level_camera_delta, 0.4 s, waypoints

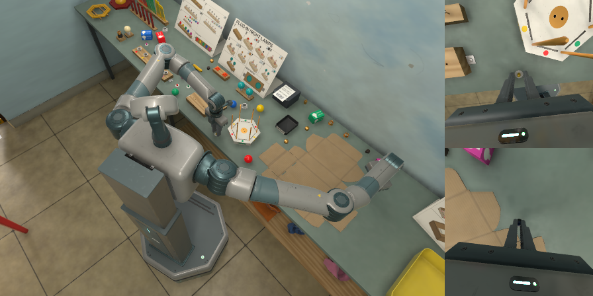R 700 1305 568, 0 100 0, 22 0 -98, 8. L -22 1340 921, 0 100 0, 68 0 -73, 25. Base. Camera 1364, 1 85 52, 100 -1 0

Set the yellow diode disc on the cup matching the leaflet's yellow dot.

R500500500500500500492 L500507500500500500500
